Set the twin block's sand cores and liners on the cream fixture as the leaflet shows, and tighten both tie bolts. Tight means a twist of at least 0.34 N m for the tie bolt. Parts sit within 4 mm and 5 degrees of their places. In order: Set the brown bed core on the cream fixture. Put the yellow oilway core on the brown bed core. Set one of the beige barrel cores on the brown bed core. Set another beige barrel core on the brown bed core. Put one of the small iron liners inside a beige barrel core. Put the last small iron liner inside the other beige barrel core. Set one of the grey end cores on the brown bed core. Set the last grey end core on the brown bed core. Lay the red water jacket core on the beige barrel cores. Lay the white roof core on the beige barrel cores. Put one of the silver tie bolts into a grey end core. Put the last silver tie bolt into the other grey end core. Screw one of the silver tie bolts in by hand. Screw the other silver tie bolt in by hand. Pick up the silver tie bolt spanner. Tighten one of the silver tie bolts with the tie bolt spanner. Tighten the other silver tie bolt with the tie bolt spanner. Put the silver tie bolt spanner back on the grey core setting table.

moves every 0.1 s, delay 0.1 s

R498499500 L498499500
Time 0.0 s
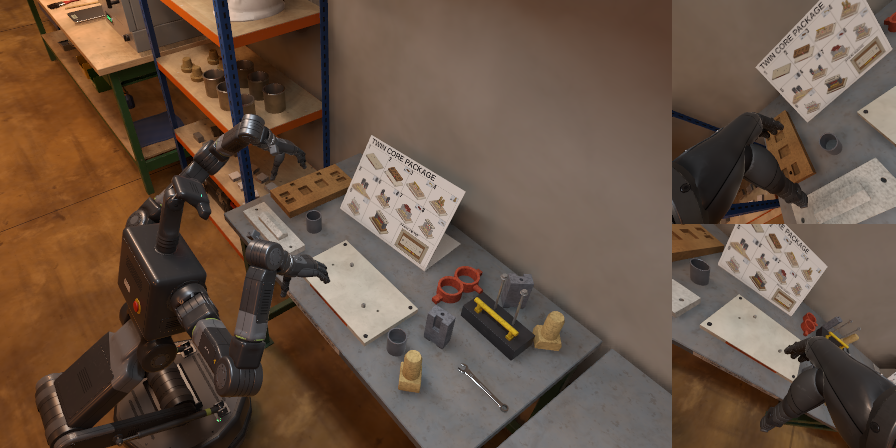C543 R475776487500600500582500557096t515488623i521606624m504606625r487607622l472604602e439782419 L459765598500600500418500443096t515512623i521394624m504394625r487393622l472396602e390767620

R499499500 L499500500
R499499501
R499500501e500498498 L499500501e499498501
Re500497496 Le497496502
Re499496495 L498499500e496495503
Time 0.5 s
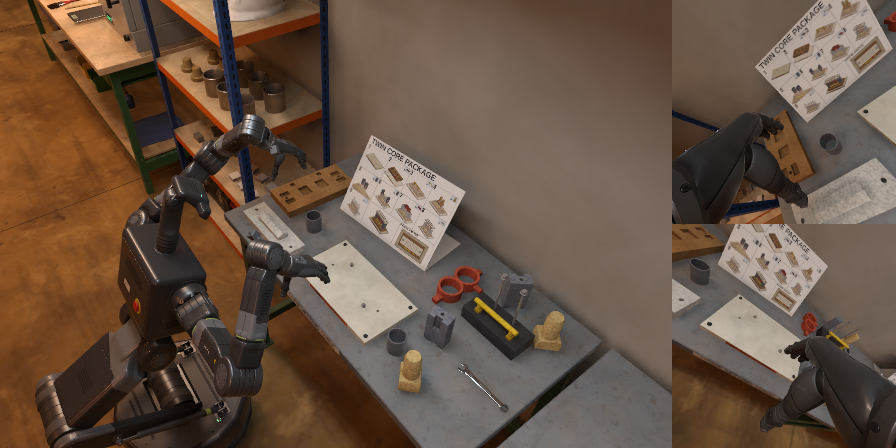C543 R475776487499600500582500557096t515488623i521606624m504606625r487607622l472604602e439782419 L459765598499600500418499443096t515512623i521394624m504394625r487393622l472396602e390767620

Re499496495 Le497496503
Re499495495 Le496494503
R500500501e499494494 Le495493503
Re499494494 Le494492503
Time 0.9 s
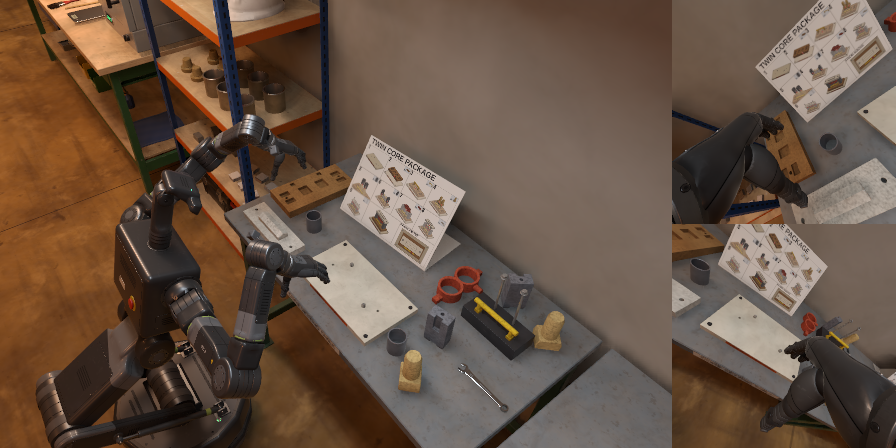C543 R475776487500600500582500557096t515488623i521606624m504606625r487607622l472604602e438779417 L459765598500600500418500443096t515512623i521394624m504394625r487393622l472396602e388764622

Re498494494 Le493491503
Re498495495 Le493492502
Re498495495 Le494492501
R499499500e498495495 Le493491501
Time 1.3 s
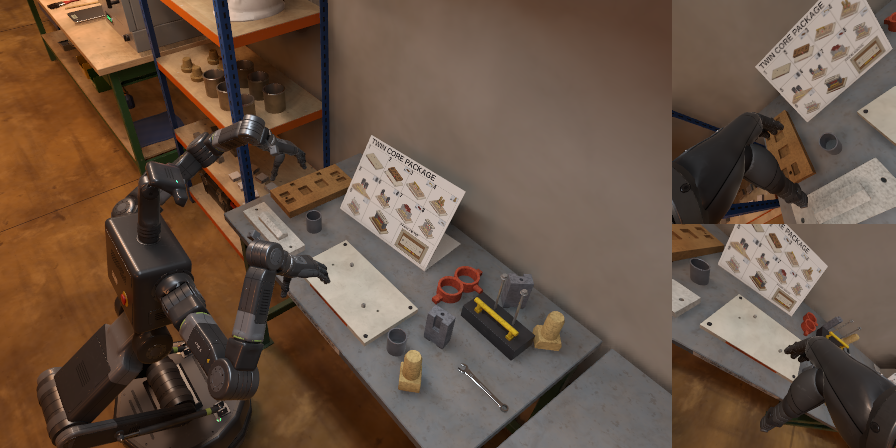C543 R475776487500600500582500557096t515488623i521606624m504606625r487607622l472604602e437777414 L459765598500600500418500443096t515512623i521394624m504394625r487393622l472396602e385760623

Re498495495 Le492489501
R498499500e497495496 Le492489501
Re497496497 Le492488501
Re498497498 Le493489500
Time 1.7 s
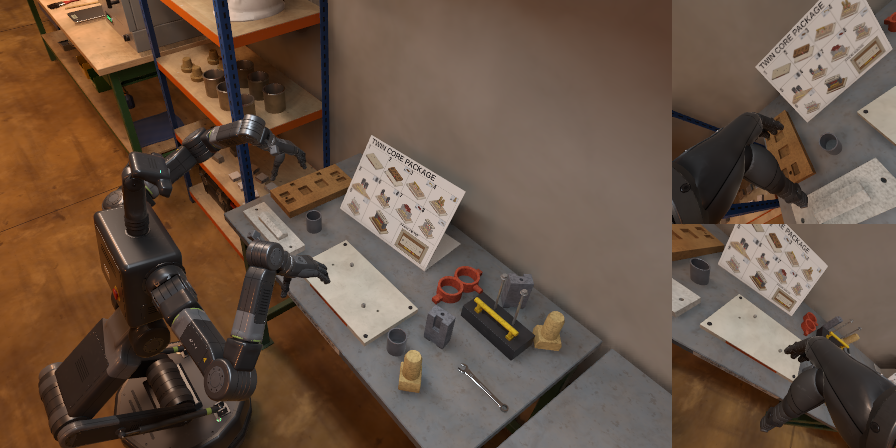C543 R475776486499600500582500557096t515488623i521606624m504606625r487607622l472604602e436774413 L459765598500600500418500443096t515512623i521394624m504394625r487393622l472396602e382756623

Re497498498 Le494490500
Re498498499 L498498500e495491499
R498498500e497499499 Le495491499
Re497498500 Le494489499
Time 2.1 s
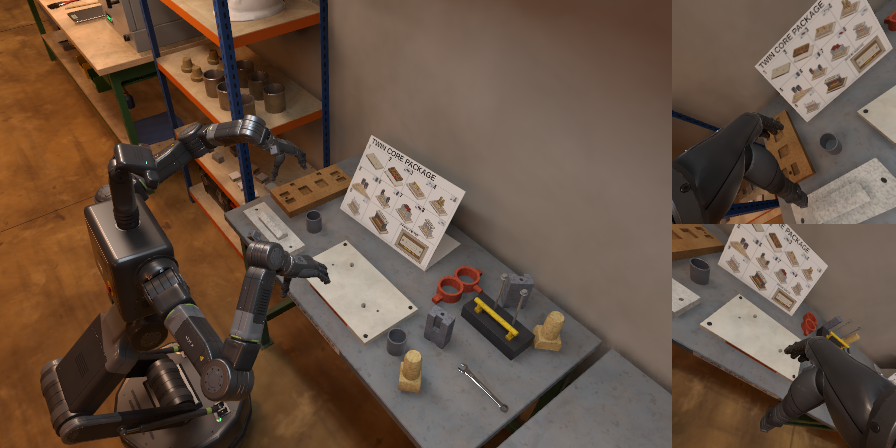C543 R475777487499600500582500557096t515488623i521606624m504606625r487607622l472604602e435773412 L459765598499600500418499443096t515512623i521394624m504394625r487393622l472396602e379752624

Re497499500 Le495491500
Re498500500 L498499501e497494499
R499498501e499500501 L499498501e498496499
Re499500500 Le499495498
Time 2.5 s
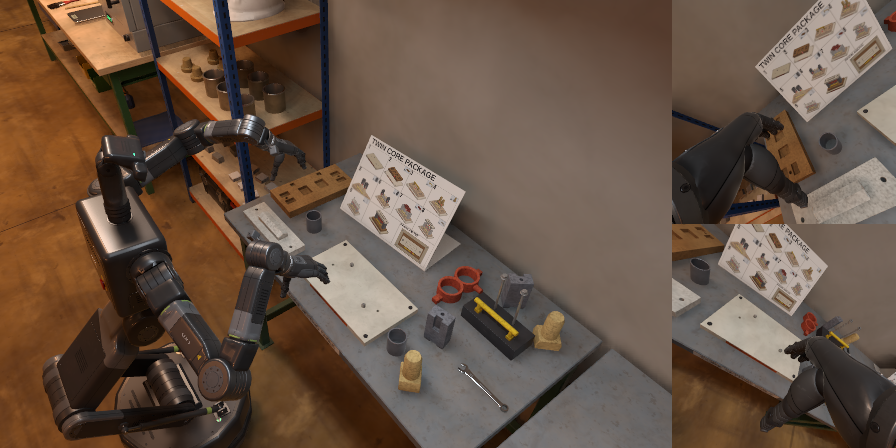C543 R475776487499600500582500557096t515488623i521606624m504606625r487607622l472604602e434772412 L458765598499600500418499443096t515512623i521394624m504394625r487393622l472396602e377748624

hold
hold
hold
hold
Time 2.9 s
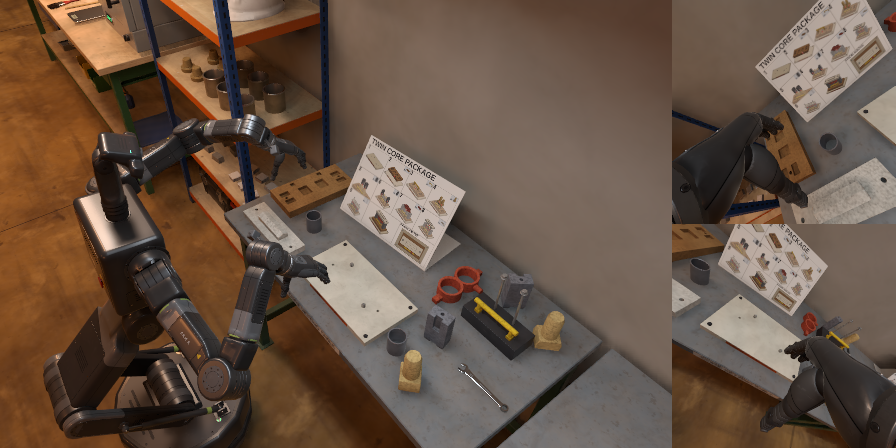C543 R475776487499600500582500557096t515488623i521606624m504606625r487607622l472604602e433772412 L459765598499600500418499443096t515512623i521394624m504394625r487393622l472396602e376747623

L498498500
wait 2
B507504500
B521510500
B534517500
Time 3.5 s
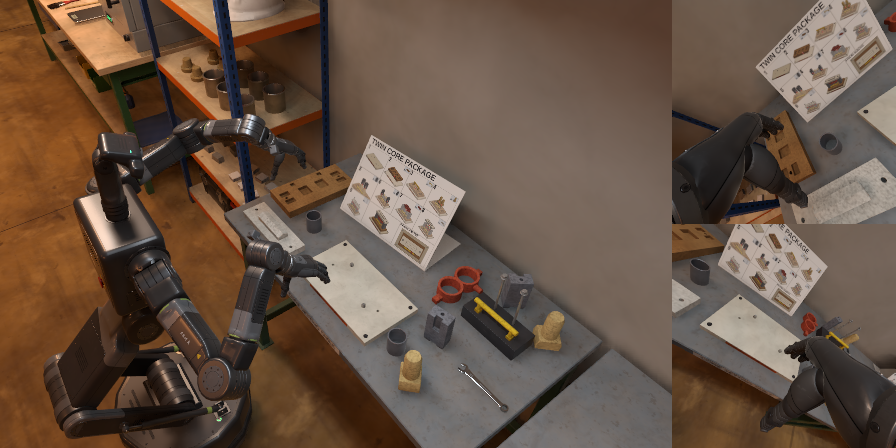C543 R475776487500600501582500557096t515488623i521606624m504606625r487607622l472604602e434771413 L459764598500600500418500443096t515512623i521394624m504394625r487393622l472396602e377747625

B541521500
B541520500
B534517500
B520510500
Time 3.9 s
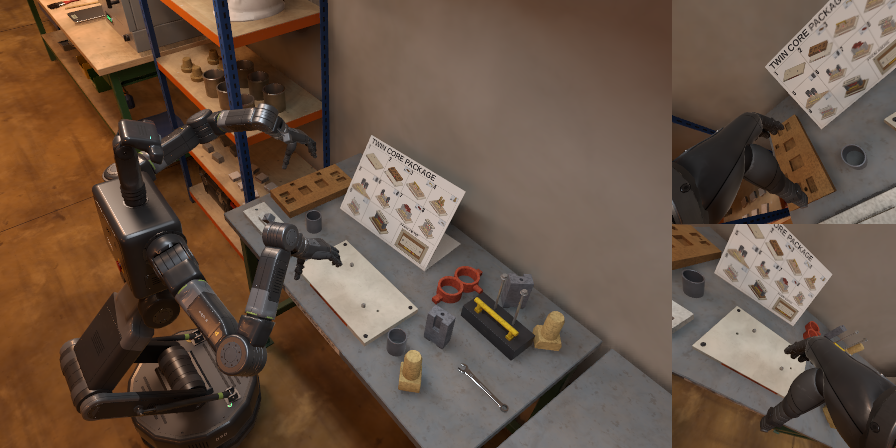C543 R485776505500600500583500557096t515488623i521606624m504606625r487607622l472604602e443771429 L468765617499600499418499443096t515512623i521394624m504394625r487393622l472396602e385747641

hold
hold
R497499496
hold
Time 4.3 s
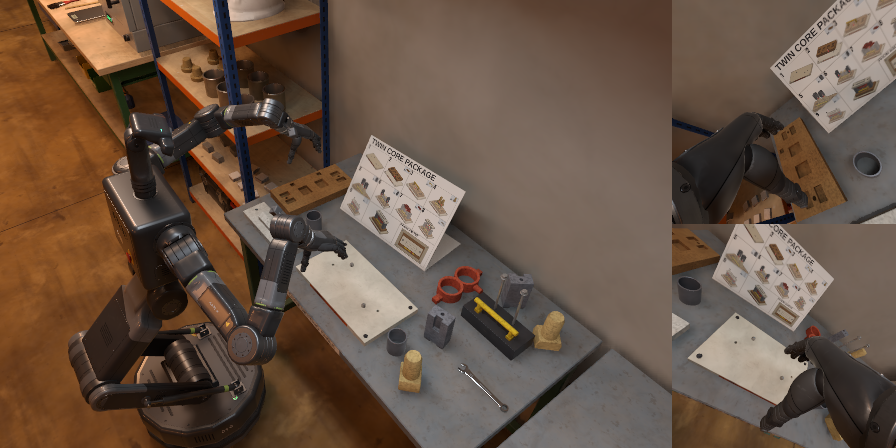C543 R487776508500600501583500556096t515488623i521606624m504606625r487607622l472604602e446773434 L470764620500600500418500443096t515512623i521394624m504394625r487393622l472396602e388747646

hold
hold
hold
hold
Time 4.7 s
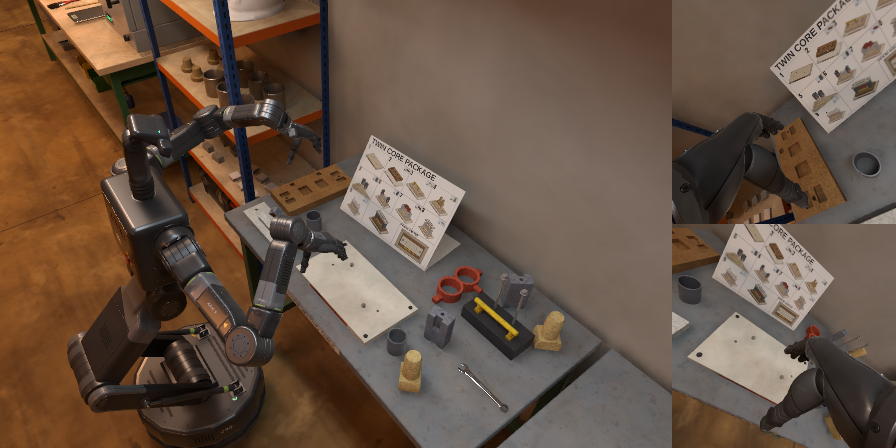C543 R487776509499600500582500557096t515488623i521606624m504606625r487607622l472604602e445771434 L471765621499600500418499443096t515512623i521394624m504394625r487393622l472396602e388747645

hold
hold
L492492503500501500500
L482486506500503500500
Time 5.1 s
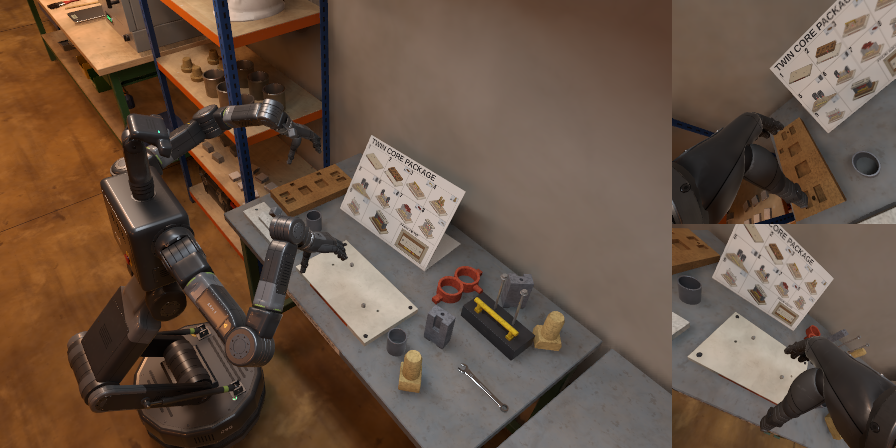C543 R487776508500600500582500557096t515488623i521606624m504606625r487607622l472604602e446772434 L471765620500600500418500443096t515512623i521394624m504394625r487393622l472396602e388747645

L467488512500505500500
L454495517500506500500
L447499524500506500500
L446499527499506500500
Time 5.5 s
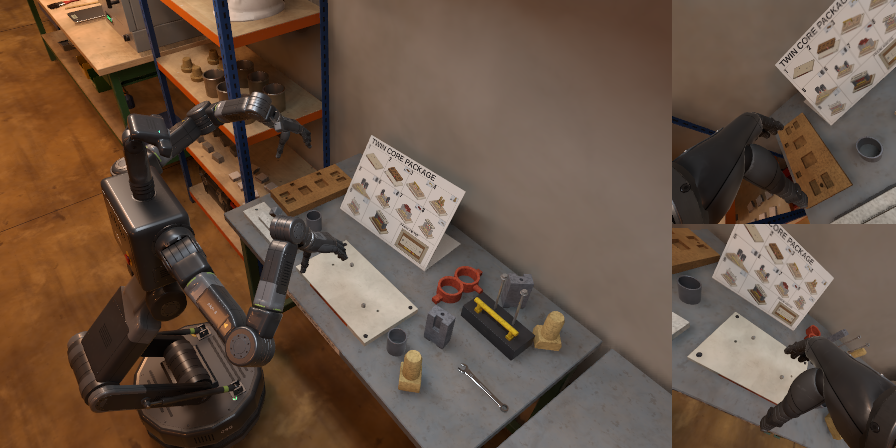C543 R487776508500600500582500557096t515488623i521606624m504606625r487607622l472604602e446772434 L459761624500600500414500448096t515512623i521394624m504394625r487393622l472396602e380748653

L446499529499506501500e450508528
L447499529500505501500
L448500529500505500500
L448501529500505500500
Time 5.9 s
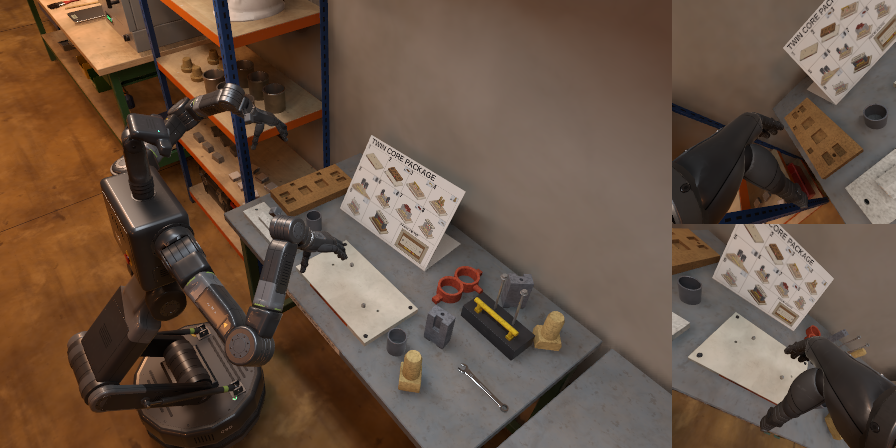C543 R487776509500600500582500557096t515488623i521606624m504606625r487607622l472604602e445772434 L437761636500600500411500455096t515512623i521394624m504394625r487393622l472396602e359752665

L448502529500505501500
L448502529500505501500
L448503529499505501500
L448502530499504500500
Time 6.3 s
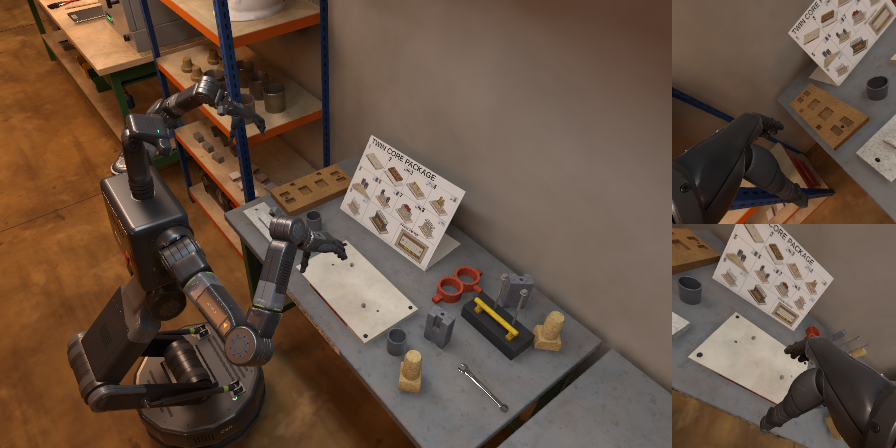C543 R487776509500600501582500557096t515488623i521606624m504606625r487607622l472604602e446772434 L416762648500600501408500462096t515512623i521394624m504394625r487393622l472396602e336757670

L450501532500504500500
L453499535500503501500
L457499537500503501500
L461502537500503500500
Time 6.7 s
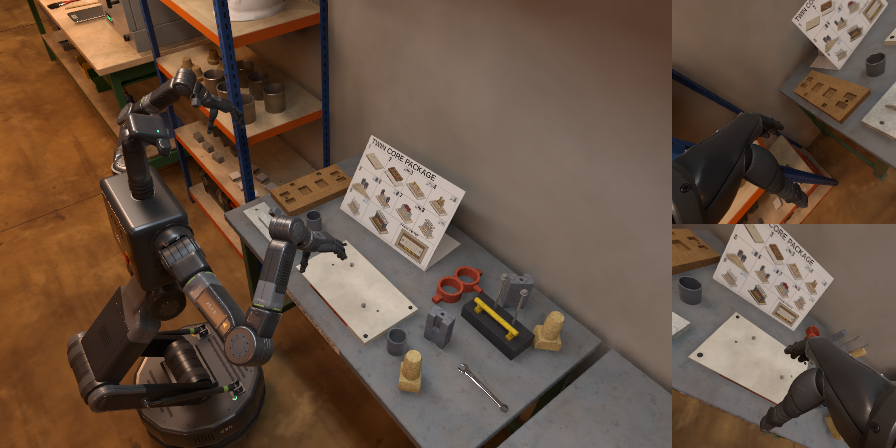C543 R487776509500600501582500557096t515488623i521606624m504606625r487607622l472604602e446772434 L395762661500600500405500467096t515512623i521394624m504394625r487393622l472396602e310760668

L471507530500502500500
L482511519500502500500
L492508509
hold
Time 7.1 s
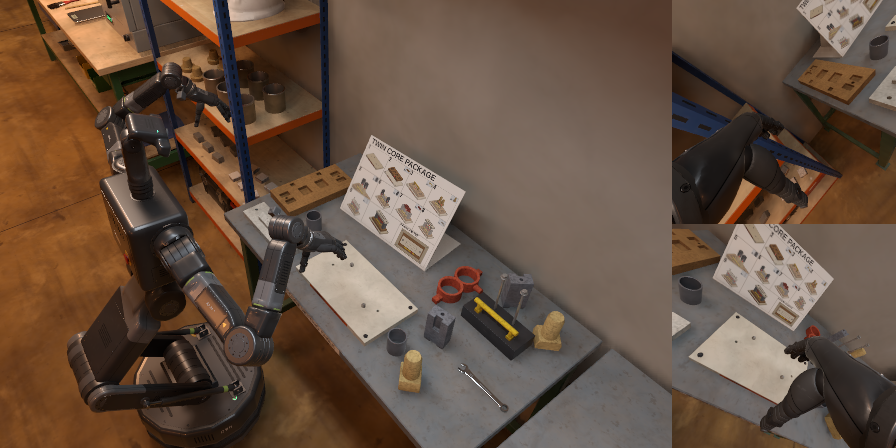C543 R486776509500600500582500557096t515488623i521606624m504606625r487607622l472604602e445772434 L382765673501600500404501471096t515512623i521394624m504394625r487393622l472396602e294759662

hold
L501500500
hold
hold
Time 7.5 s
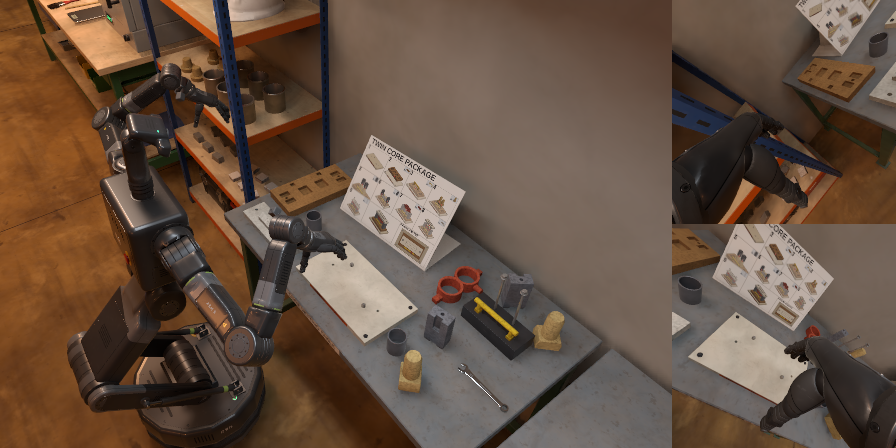C543 R487776509500600500582500557096t515488623i521606624m504606625r487607622l472604602e445772434 L382766674500600500404500471096t515512623i521394624m504394625r487393622l472396602e293759661

Ri501500500r500492501l500499501
Ri502500500m501500500r500462496l502480507
Rm502500500r502437471l505448499
Ri502500500r502445450l507437472
Rr502472451l505457452
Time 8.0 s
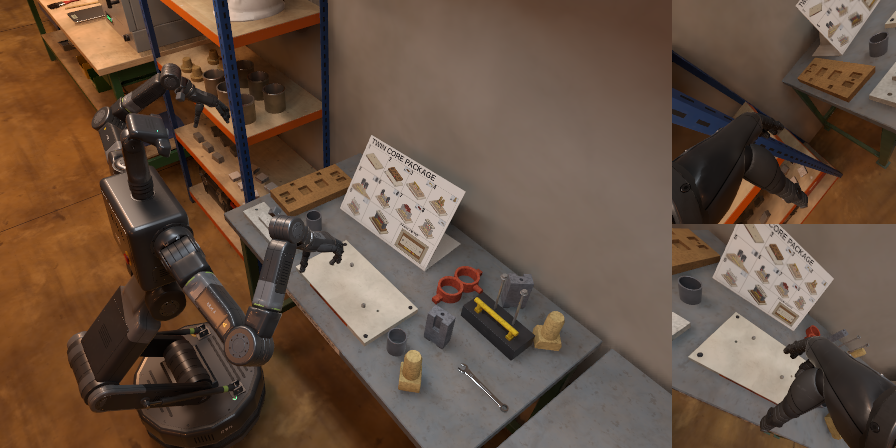C543 R487776509500600500582500557096t515488623i523605624m505606625r488554607l475568608e445772434 L382766674500600500404500471096t515512623i521394624m504394625r487393622l472396602e293759661

Rr501494471
Rl500500481
Rr500501497
R500500501r500501499l501500498
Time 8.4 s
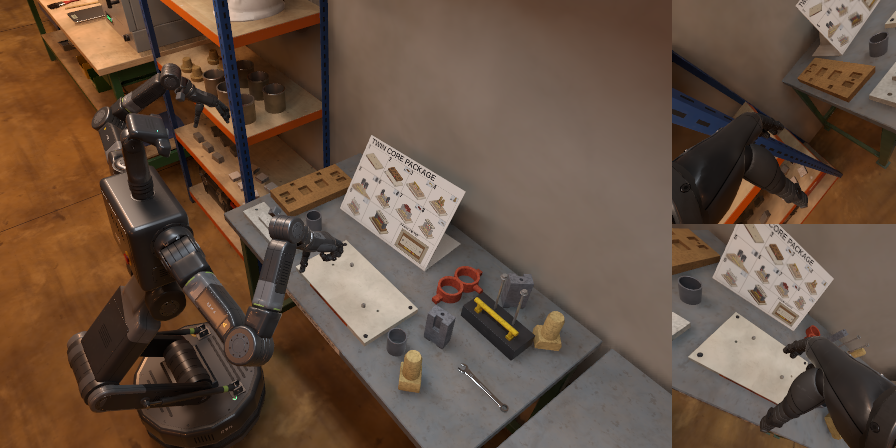C543 R487776509500600500582500557096t515488623i524605624m506606625r490540567l478539562e445772434 L382766674500600500404500471096t515512623i521394624m504394625r487393622l472396602e293759661

R499501503501500501500
R497502507503499503500
R493504512506498505500l500500499
R490506518509498508500
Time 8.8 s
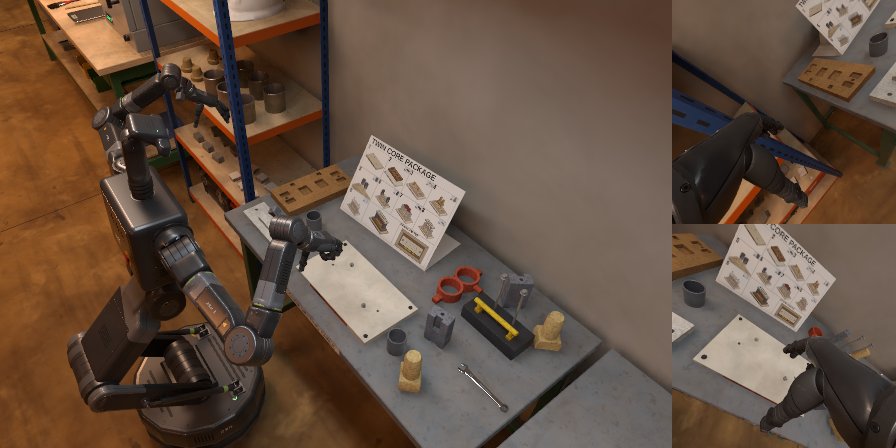C543 R486776511497600503582501557096t515488623i524605624m506606625r490541567l479539560e446772434 L382766674500600500404500471096t515512623i521394624m504394625r487393622l472396602e293759661

R486507523511497511500
R482507528513497514500
R478506532515497517500
R474504535517497520500
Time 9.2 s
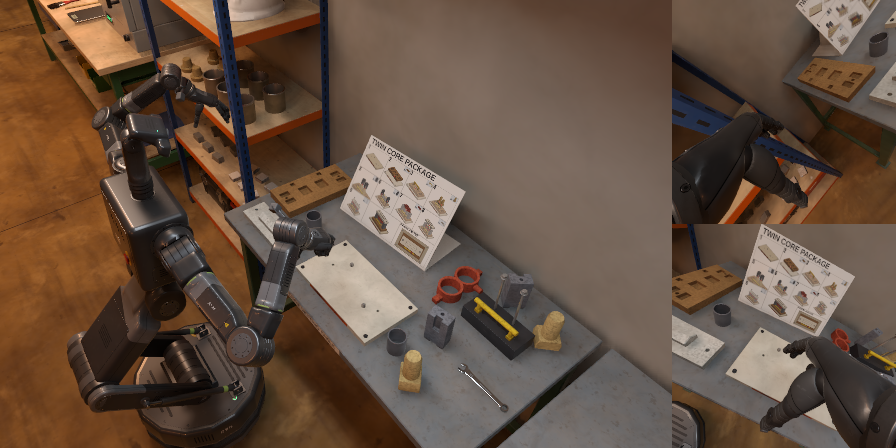C543 R478779521480596519579505561096t515488623i524605624m506606625r490541567l478539560e446774435 L382766674500600500404500471096t515512623i521394624m504394625r487393622l472396602e293759661

R469500538519497524500
R466496539521498529500
R463490540521499533500e505518509
R462484539521499538500e505515510
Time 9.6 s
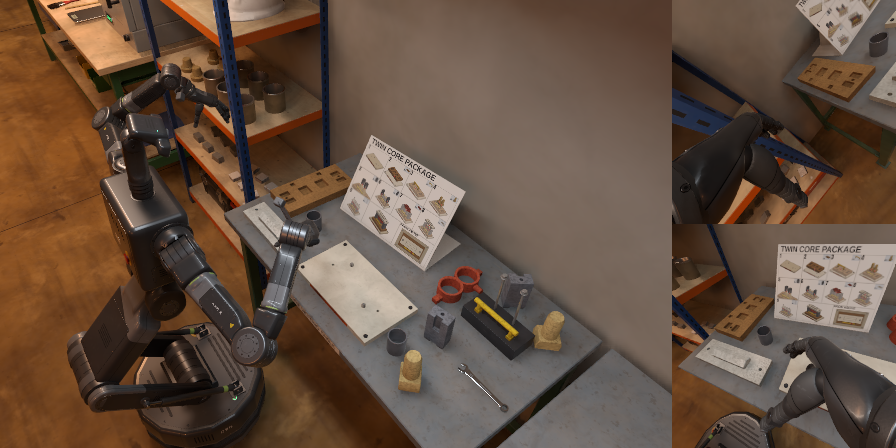C543 R464778538447574541573516566096t515488623i524605624m506606625r490541567l478539560e448778437 L381766674500600500404500471096t515512623i521394624m504394625r487393622l472396602e293759661

R464477537520499542500e506514511
R467471535518500547500e506516511
R472467532516500552500e506515512
R480463529513500557500e507516515
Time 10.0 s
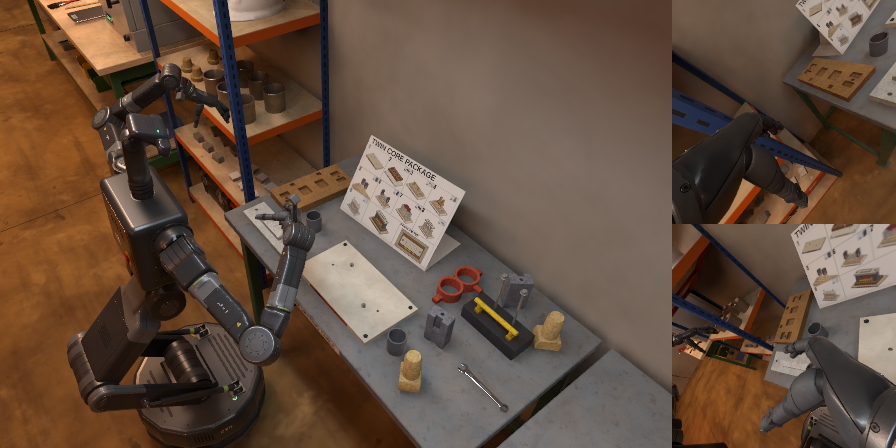C543 R448766553417518553556538574096t515488623i524605624m506606625r490541567l478539560e450784442 L382766674500600500404500471096t515512623i521394624m504394625r487393622l472396602e293759661

R491462528509500561500e508516517
R504464528506500565500e509515519
R519468531503499571500e510516523
R535475535499498574500e512517529
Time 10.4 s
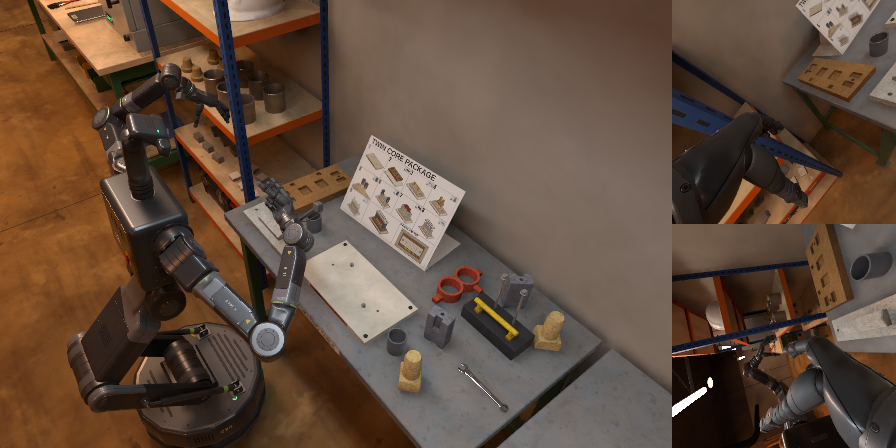C543 R446748565437441551509560580096t515488623i524605624m506606625r490541567l478539560e454790449 L381766674500600500404500471096t515512623i521394624m504394625r487393622l472396602e293759661

R547483541496497577500e514516536
R554492547495496578500e517515543
R554500552494495574500
R549505556494494571500
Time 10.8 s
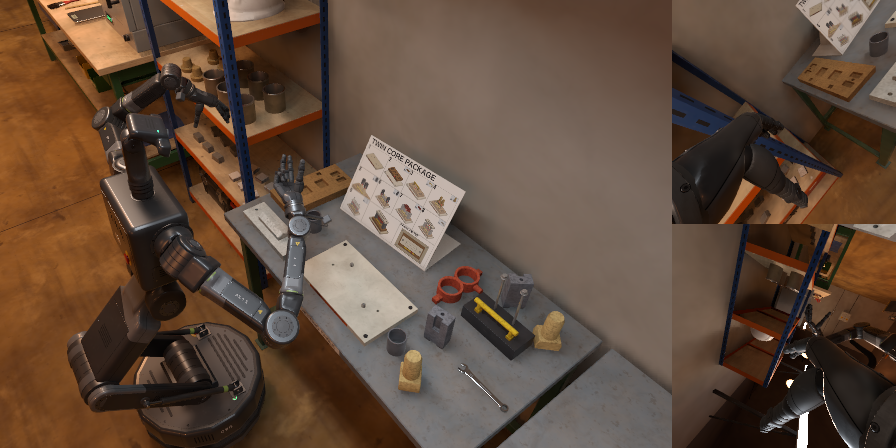C543 R469741583520418554446537575096t515488623i524605624m506606625r490541567l478539560e460797463 L382766674500600500404500471096t515512623i521394624m504394625r487393622l472396602e293759661

R540507559495493568500
R527509561495492565500e515494561
R512511561494492562500e513486561
R499512560492493560500e511480560
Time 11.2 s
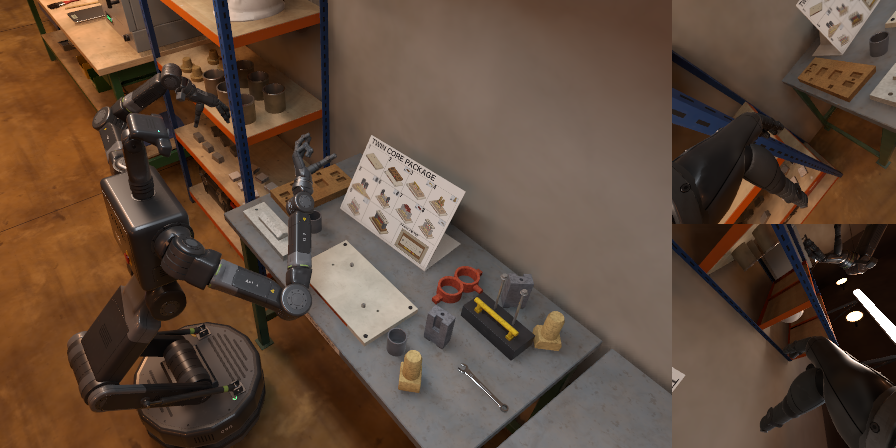C543 R486747609570471565429479567096t515488623i524605624m506606625r490541567l478539560e467797487 L382766674500600500404500471096t515512623i521394624m504394625r487393622l472396602e293759661

R487516557490495557500e507476557
R478519551489497554500e504471552
R471522543487500550500e502469546
R468525534485503546500e500468541
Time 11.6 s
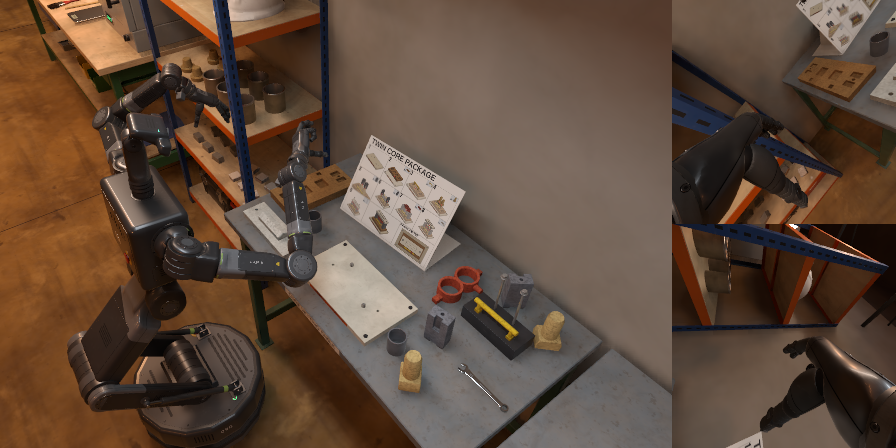C543 R479757633563537569459441570096t515488623i524605624m506606625r490541567l478539560e470788511 L382766674500600500404500471096t515512623i521394624m504394625r487393622l472396602e293759661

R469525526484507541500e498467536
R472525517484510536500e497467530
R476525509484513533500e496468526
R481524502485516528500e495470522
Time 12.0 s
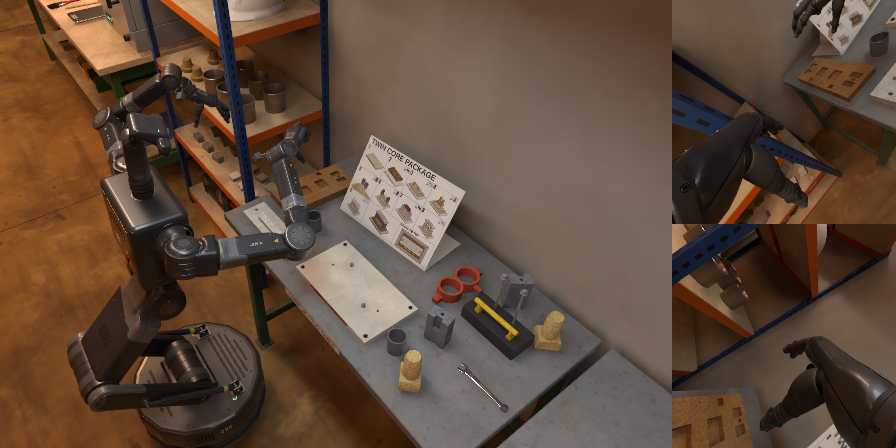C543 R466771642535580549500447585096t515488623i524605624m506606625r490541567l478539560e470775526 L382766674500600500404500471096t515512623i521394624m504394625r487393622l472396602e293759661

R485521498485519524500e494470519
R489519494486520521500e493472518
R492516491488521518500e493474515
R496513489489521514500e493476513
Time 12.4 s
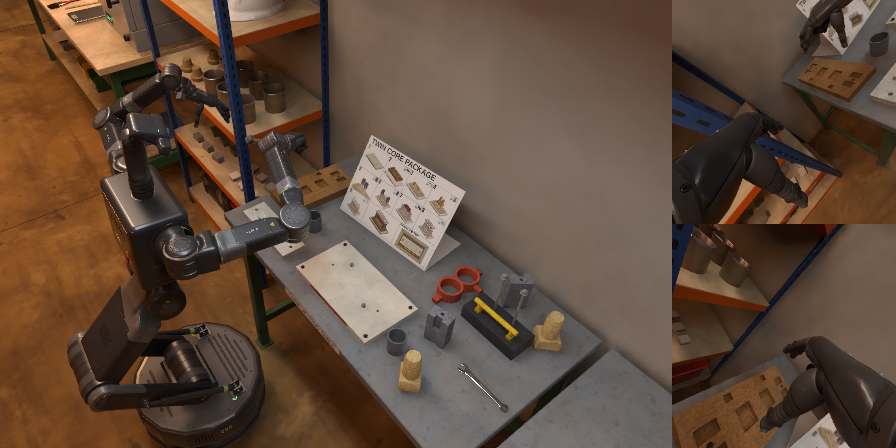C543 R460781641514596524539472588096t515488623i524605624m506606625r490541567l478539560e467763533 L382766674500600500404500471096t515512623i521394624m504394625r487393622l472396602e293759661

R498509488490521510500e493478511
R500507488492520508500e493479510
R500504489493518506500e493483509
R502502489494516505500e493486509
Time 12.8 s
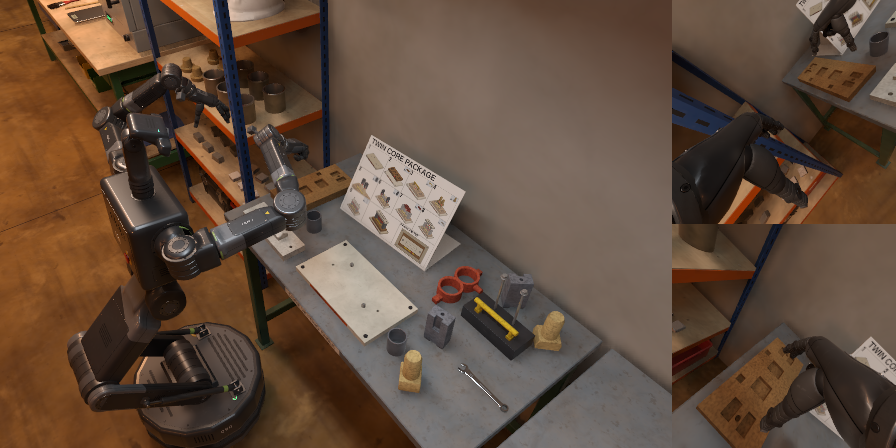C543 R459785636504600508566491575096t515488623i524605624m506606625r490541567l478539560e465754537 L382766674500600500404500471096t515512623i521394624m504394625r487393622l472396602e293759661

R502502489495514504500e494487507
R502501491497512502500e495488505
R501500492498510501500e496491504
R501499494498507501500
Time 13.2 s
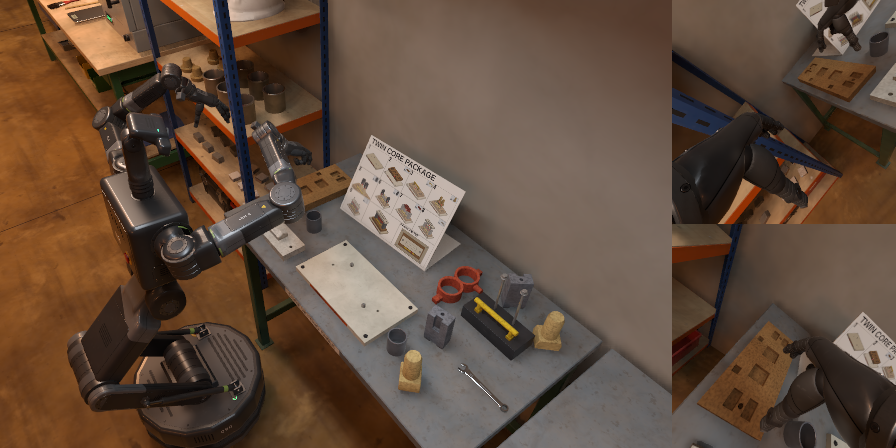C543 R459787632501600502580499560096t515488623i524605624m506606625r490541567l478539560e463749540 L382766674500600500404500471096t515512623i521394624m504394625r487393622l472396602e293759661

hold
hold
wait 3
R499498498
R499498497
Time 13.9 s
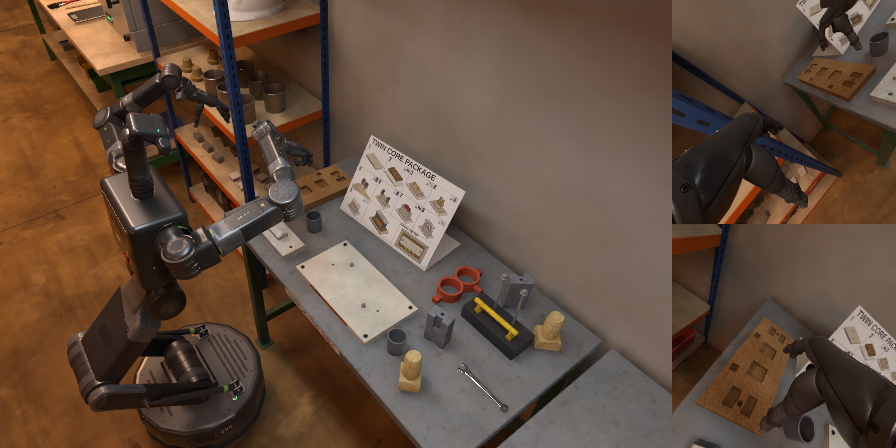C543 R460787631500600500582500557096t515488623i524605624m506606625r490541567l478539560e462747540 L382766674500600500404500471096t515512623i521394624m504394625r487393622l472396602e293759661

hold
R500498498
hold
hold
R504494501500501500500t500505501i500491501m500494500
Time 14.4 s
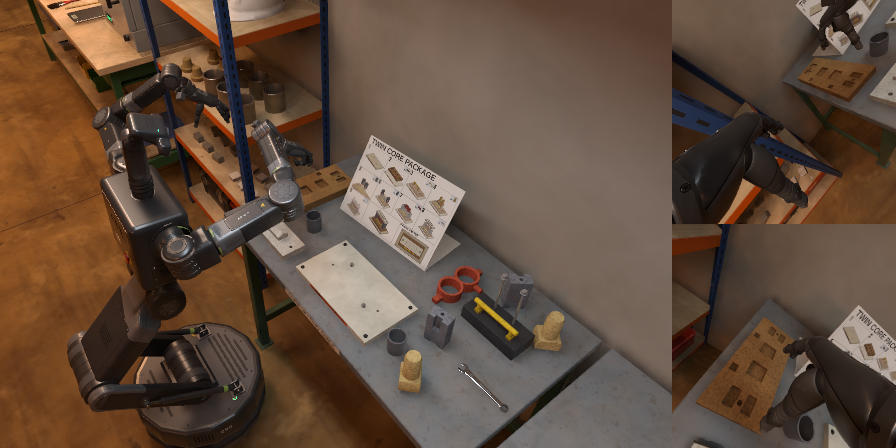C543 R460786631500600500582500557096t515488623i524605624m506606625r490541567l478539560e462747540 L382766674500600500404500471096t515512623i521394624m504394625r487393622l472396602e293759661

R508491504t500511501i500486501m500489500
R515497512t500511501i500486500m500488500
R521508520t500513500i500489500m500488500
R524523522500501500500t500512500i500488500m500488500
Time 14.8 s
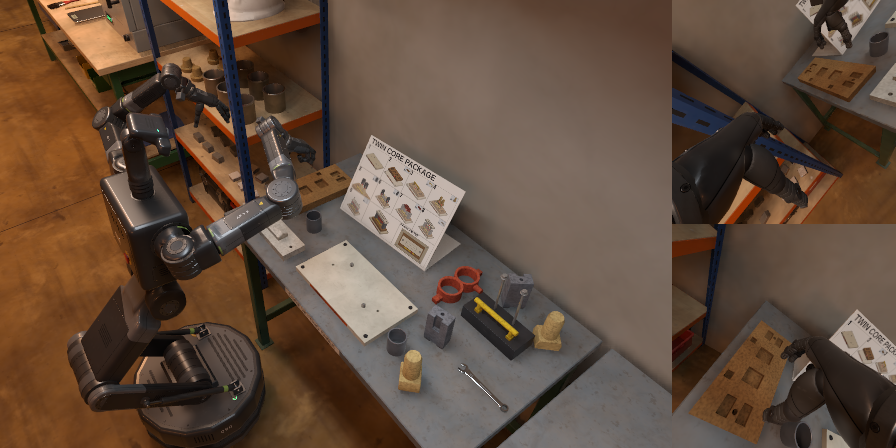C543 R464785635500600500583500556079t515498624i524591625m506595625r490541567l478539560e461747542 L382766674500600500404500471096t515512623i521394624m504394625r487393622l472396602e293759661

R524535519501502499500t500513500i500488500m500488500
R521545515501501499500t500512500i500495500m500488500e493523513
R517547512t500505500i500496500m500495500e493524511
R511543507t500503500m500496500e495523508
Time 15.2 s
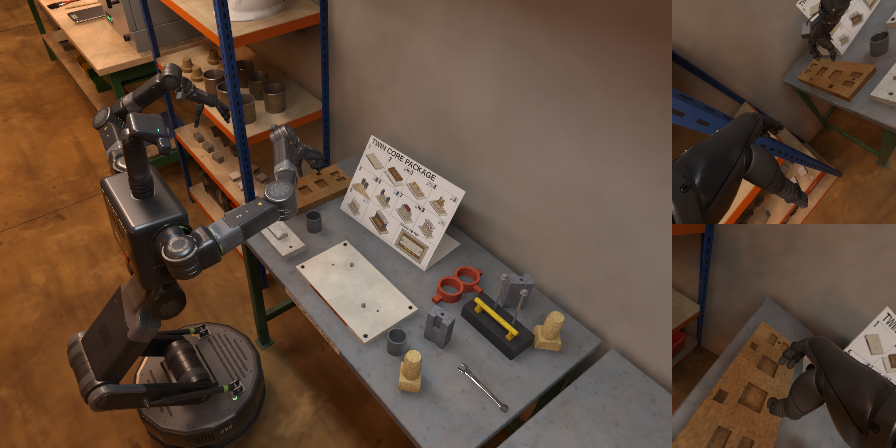C543 R474801643500600499583501555052t515513624i524580625m506580625r490541567l478539560e457754548 L382766674500600500404500471096t515512623i521394624m504394625r487393622l472396602e293759661

R505534503t500504500i500496500m500497500r500500499e496519506
R502519500t501523496i499488498m500488497r500500497l500501498
Rt500503500i500498500m500498500r500500499l501500500
Rt500496500i500503500m501502500r500500501
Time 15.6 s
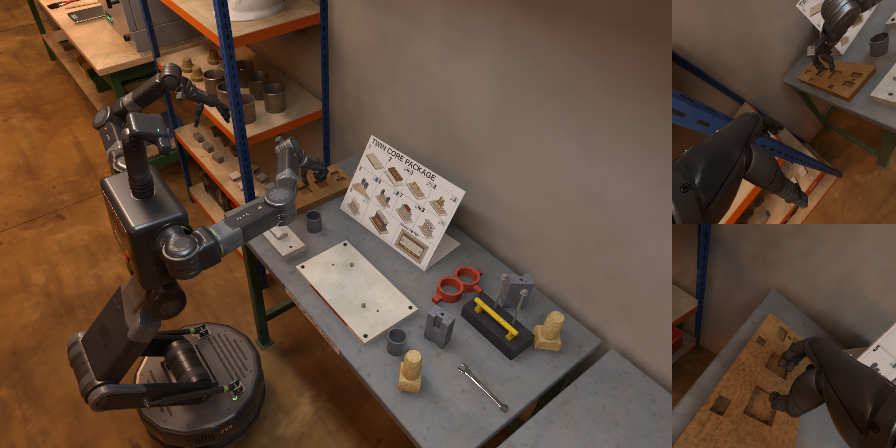C543 R476813645500600500583500555032t516525623i523572625m506573624r490541565l478539559e456762551 L382766674500600500404500471096t515512623i521394624m504394625r487393622l472396602e293759661

hold
Rr500500501
R499503499
R499508499500499500500
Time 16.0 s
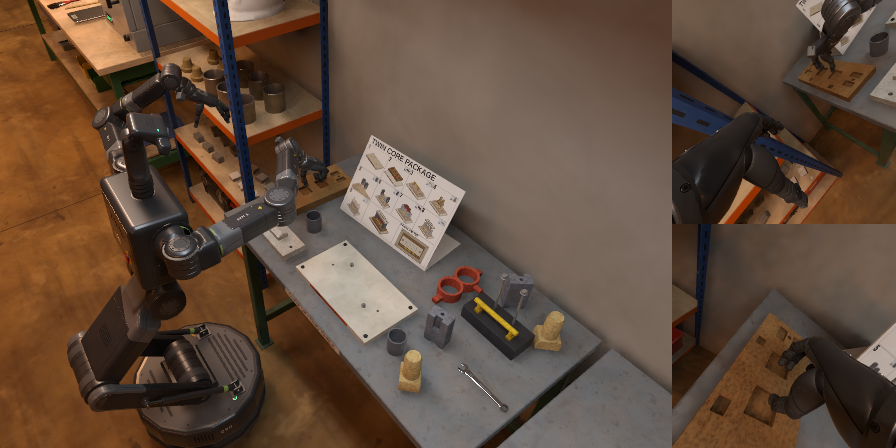C543 R476813645500600500583500555046t515516624i524577625m507577625r490540566l479539560e456762550 L382766674500600500404500471096t515512623i521394624m504394625r487393622l472396602e293759661

R499513499
R500514499
R500510499
hold
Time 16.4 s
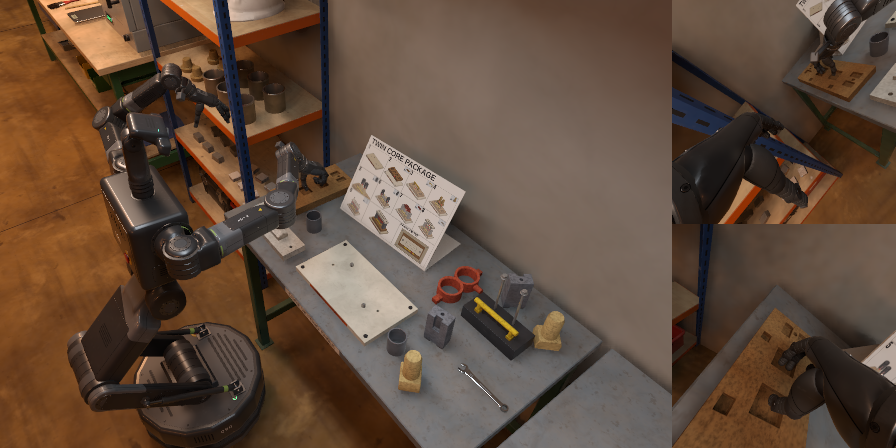C543 R476818645500600500583500556047t515516624i524577625m507577625r490540566l479539560e456765551 L382766674500600500404500471096t515512623i521394624m504394625r487393622l472396602e293759661

hold
hold
R500500498
R500502498
R500504498
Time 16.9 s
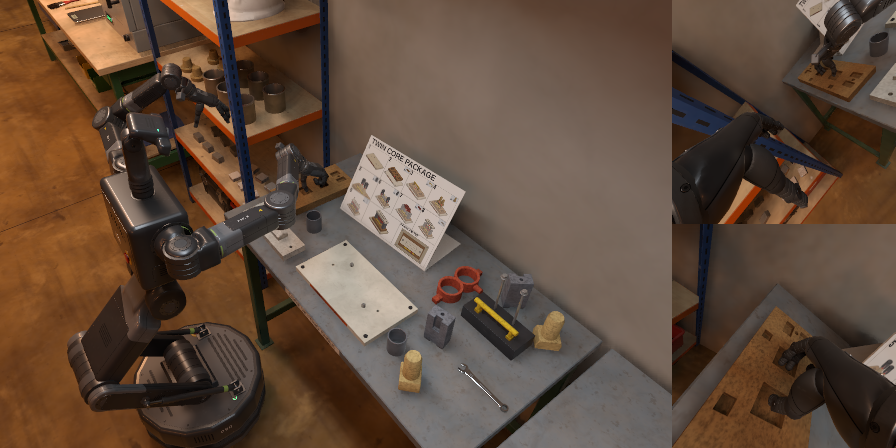C543 R476819645500600500583500556047t515516624i524577625m507577625r490540566l479539560e456766551 L382766674500600500404500471096t515512623i521394624m504394625r487393622l472396602e293759661

R499505499
R500499499
hold
R500499499t500500501
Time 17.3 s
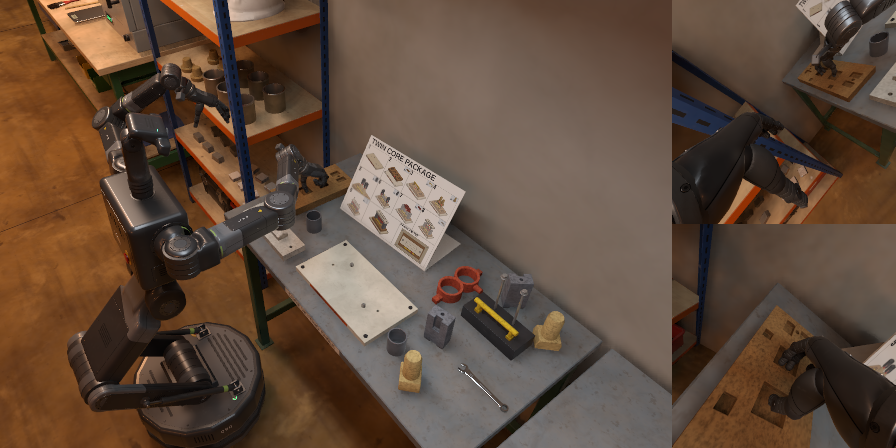C543 R476820645500600500583500556047t515516624i524578625m507578625r490540566l479539560e455766551 L382766674500600500404500471096t515512623i521394624m504394625r487393622l472396602e293759661

hold
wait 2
Rt500503499i500498500m500498500
Rt500505499i500496500m500496500
Ri500496500m500496500
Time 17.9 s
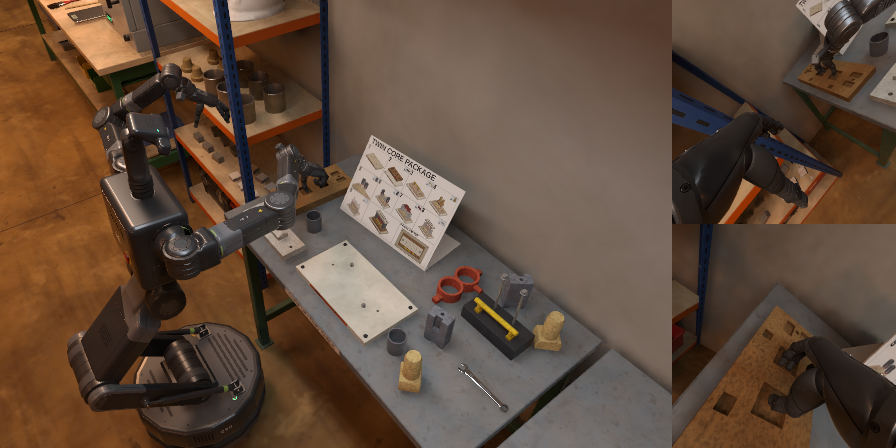C543 R476820645500600500583500556046t515516625i524577625m507577625r490540566l479539560e456766551 L382766674500600500404500471096t515512623i521394624m504394625r487393622l472396602e293759661

Rt500504500i500496500m500496500
Rt500503500i500496500m500496500
Rt500503500i500496500m500496500
Rt500504500i500496500m500496500
